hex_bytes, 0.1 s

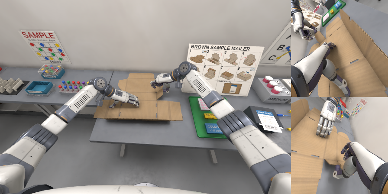R 85 564 527, -11 99 5, -93 -12 34, 28, tips 17 18 106, 16 77 107, 6 44 74, -10 40 66, -22 39 60. L -129 623 436, 2 100 2, -100 2 -5, 96, tips 15 37 105, 21 -130 107, 4 -130 108, -13 -131 104, -30 -124 85. Base. Head 3 50. Camera 620, 0 77 64, 100 0 0

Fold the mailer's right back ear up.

7E479C7C9800800800B298027ED803800800800800800800800800800800800800800800800800800800000800800800800800800800800800800800800800800800800800800800800
